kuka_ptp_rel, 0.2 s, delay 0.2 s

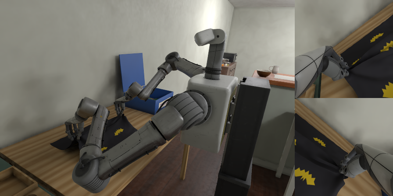R joints 92 58 -117 115 35 -48 105, 664 -183 880, 0 0 -100, 100 5 0, 0, tips 17 41 135, 26 53 135, 5 52 135, -11 51 131. L joints 36 38 -36 114 26 -89 51, 659 203 879, 0 0 -100, -100 2 0, 0, tips 16 -38 135, 26 -53 135, 7 -55 136, -11 -51 131. Torso joints 692. Base. Camera -94 855 1426, 44 -84 -31, -87 -49 7

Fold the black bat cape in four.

R: PTP_REL {A1 2.06, A2 0.56, A3 0.36, A4 -0.14, A5 3.37, A6 0.19, A7 -2.15}
L: PTP_REL {A1 2.19, A2 0.02, A3 0.88, A4 -0.58, A5 1.74, A6 -1.46, A7 -0.42}
